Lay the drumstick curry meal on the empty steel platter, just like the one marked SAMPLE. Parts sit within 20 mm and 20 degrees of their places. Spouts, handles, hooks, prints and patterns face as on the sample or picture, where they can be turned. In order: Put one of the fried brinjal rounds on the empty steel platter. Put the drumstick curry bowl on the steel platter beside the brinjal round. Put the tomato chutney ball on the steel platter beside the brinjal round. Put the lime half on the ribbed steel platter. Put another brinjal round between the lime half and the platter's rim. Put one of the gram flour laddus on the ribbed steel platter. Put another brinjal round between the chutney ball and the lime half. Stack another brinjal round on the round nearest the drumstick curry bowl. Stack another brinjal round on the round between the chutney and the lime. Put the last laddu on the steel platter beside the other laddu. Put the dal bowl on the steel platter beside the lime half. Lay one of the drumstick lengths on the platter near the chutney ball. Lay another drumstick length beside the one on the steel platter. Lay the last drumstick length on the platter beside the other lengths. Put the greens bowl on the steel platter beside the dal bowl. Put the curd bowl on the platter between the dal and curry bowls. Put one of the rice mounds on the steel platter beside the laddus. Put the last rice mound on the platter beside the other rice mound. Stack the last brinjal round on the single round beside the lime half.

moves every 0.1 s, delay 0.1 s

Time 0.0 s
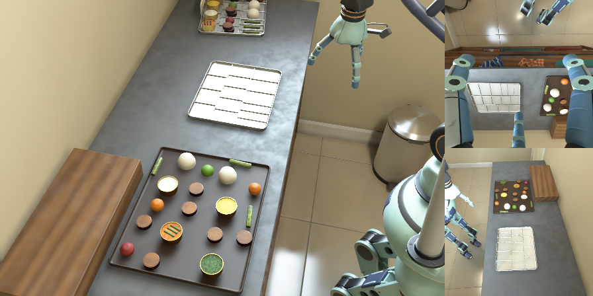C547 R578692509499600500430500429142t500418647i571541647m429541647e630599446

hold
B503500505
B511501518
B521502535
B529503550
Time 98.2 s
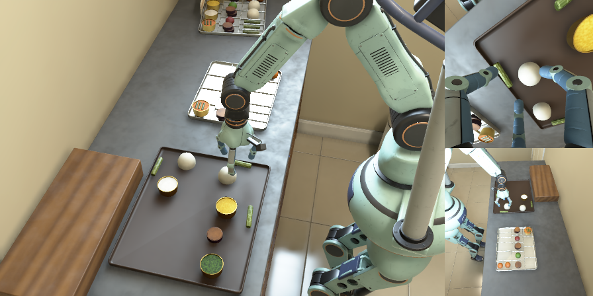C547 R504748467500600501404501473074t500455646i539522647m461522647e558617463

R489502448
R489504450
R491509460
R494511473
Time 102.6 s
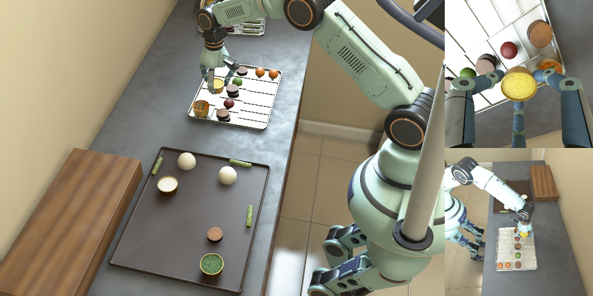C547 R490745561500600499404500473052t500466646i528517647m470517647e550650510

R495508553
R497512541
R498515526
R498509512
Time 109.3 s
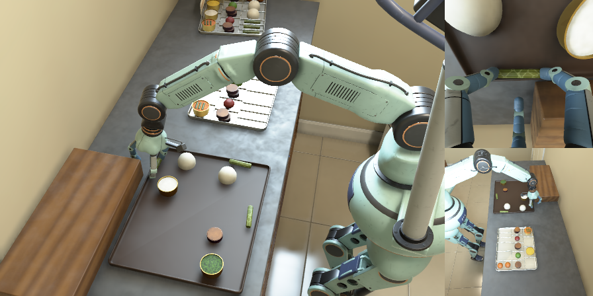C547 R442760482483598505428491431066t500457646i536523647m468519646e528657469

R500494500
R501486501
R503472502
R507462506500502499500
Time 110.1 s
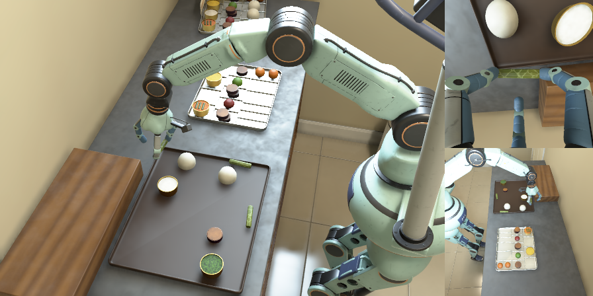C547 R451742489484599506419491443065t500457646i536522646m468519646e538640472

R534495528499518498500i497494499
R534498528499518498500
R534500528499518498500
R534500529499518498500
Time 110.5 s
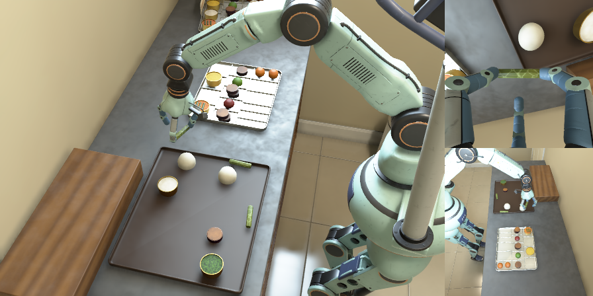C547 R466740501489599508406492467065t500457646i536522646m468519646e546632477

R534500528500518499500
R534500528500518499500
R534500528500518499500
R535500528501518499500
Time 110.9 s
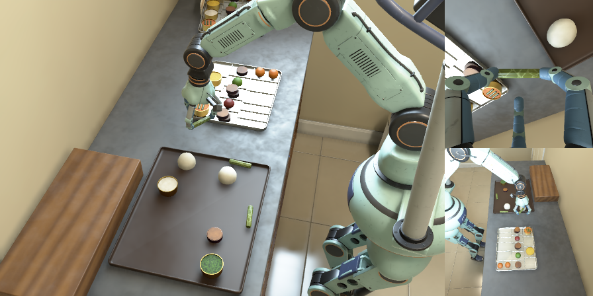C547 R481740514492599510400493494066t500457646i536522646m468519646e553627482

R534500528501518499500
R534499528501518499500
R534500528501518499500
R534500528501518499500
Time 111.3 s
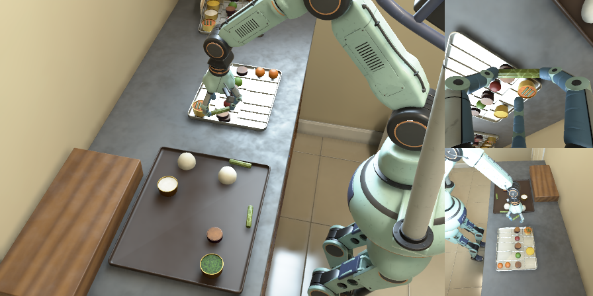C547 R496740526496599512402493521066t500457646i536522646m468519646e559623486

R534501528501518499500
R534501528501518499500
R534504528502518499500
R533508528502518500500
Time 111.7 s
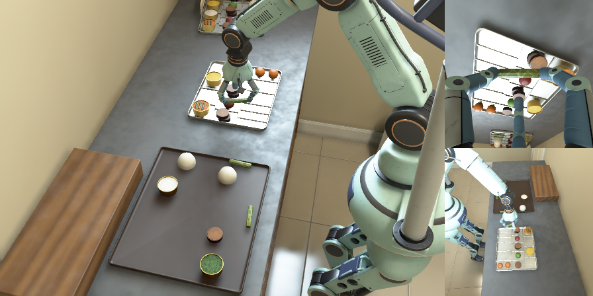C547 R512740539500599514412494547066t500457646i536522646m468519646e564621491

R532515526502518500500
R528521523502517500500
R519524516502512500500
R510524509501506500500
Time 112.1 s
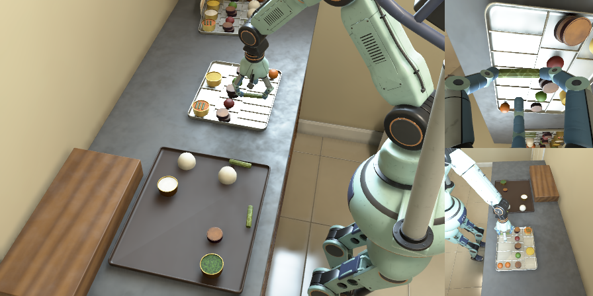C547 R524746549503599516425492566066t500457646i536522646m468519646e566623496

R503515503
hold
hold
hold
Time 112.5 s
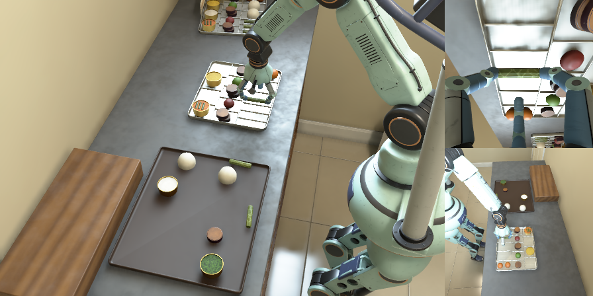C547 R526753551504599516429491570066t500457646i536522646m468519646e564626499

R500509500501500499500
R499518500
R499519500
R499514500500501500500
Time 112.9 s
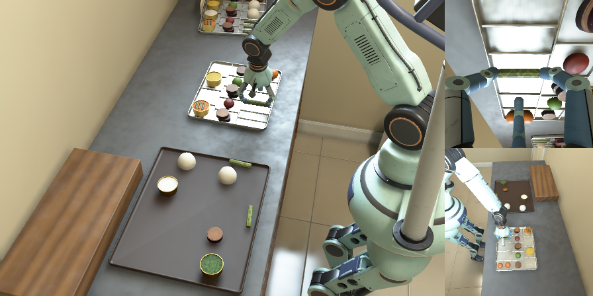C547 R526758551505598517429492570066t500457646i536522646m468519646e561630501

R500509499
R500504499
hold
hold
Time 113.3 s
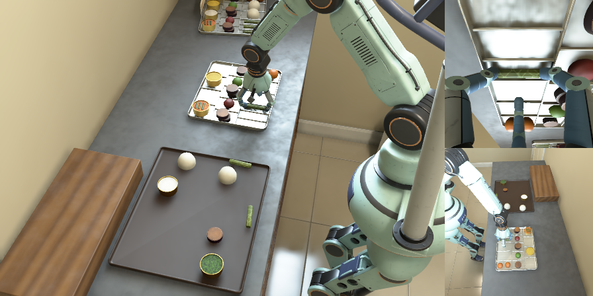C547 R526761551505598517430491570065t500457646i536522646m468519646e560631502

Rt500504500i498495500
Rt500501500i499498500
Rt500499500i501500500m499501500
Rt500497500i503502500m497502500
Rt500497500i504502500m496502500
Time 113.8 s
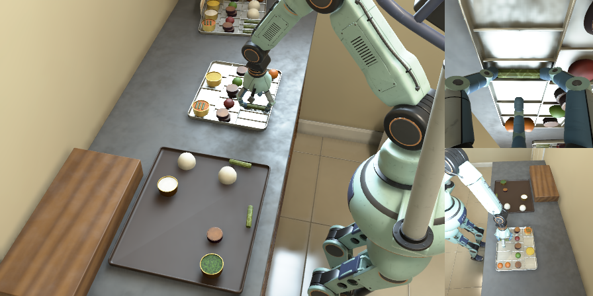C547 R526761551505598517430491571068t500455647i537523646m467519646e561631502

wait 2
Rt500501500i503501500
Rt500501500
Ri503501501
R500499501i503501501
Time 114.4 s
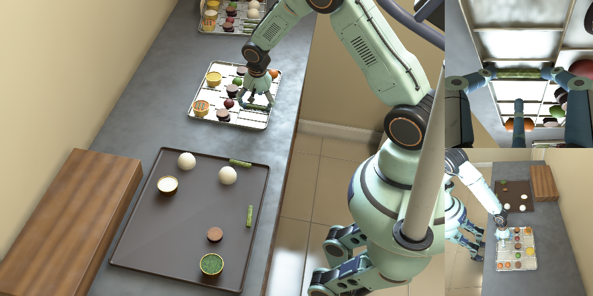C547 R526761551505598517430491570072t500454647i539524646m465521646e560631502

R500494501i504501501
R499487499
R498476493i499499500m496502501
R496469485
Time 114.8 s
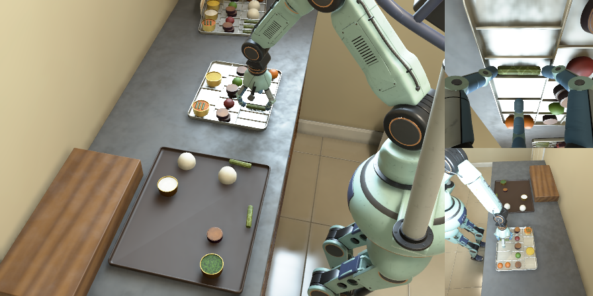C547 R526758551505598517430491571074t500454647i542525647m465521646e561629501

R493474471
R490484457i499499500m498501500
R487492450500501500500
R487496449
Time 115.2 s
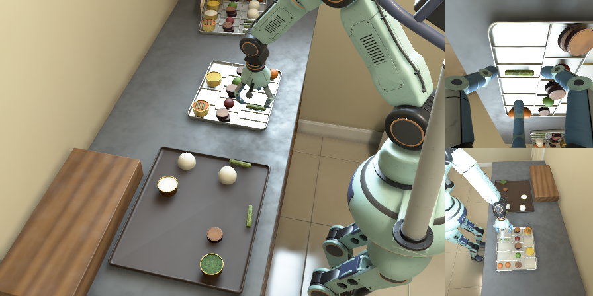C547 R522747536505598517430491571076t500454647i540524647m461523647e564620488

R487499449500501500500
R487500450499501500500
R487500450499502500500
R488501450
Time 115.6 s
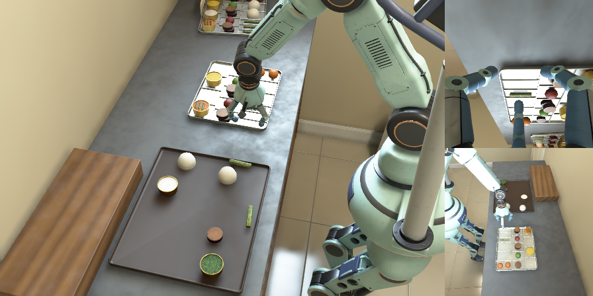C547 R516747513505598517431491572076t500454647i540524647m460523647e562617478

R488504450
R488506453499501500500
R491509463
R494511475
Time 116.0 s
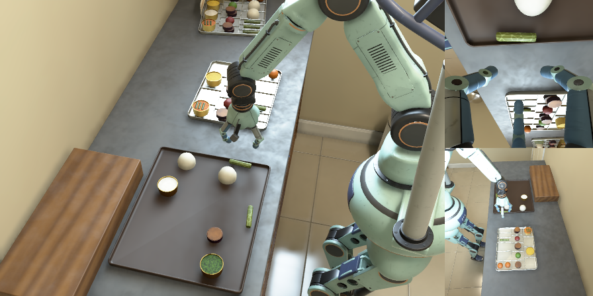C547 R512748494505598517432491573076t500454647i540524647m460523647e560617471

R497507488
hold
hold
hold
